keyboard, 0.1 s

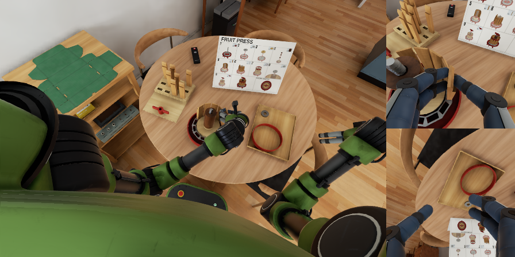R 552 619 251, -3 95 32, -100 0 -9, 55, tips 0 -36 145, 12 36 147, -12 35 147. L 156 669 398, -16 65 74, 98 3 18, 3, tips 0 10 145, 12 -10 146, -12 -9 146. Base. Camera 1619, 0 90 43, 100 0 0

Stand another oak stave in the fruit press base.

L> a1 f2 e1 x3
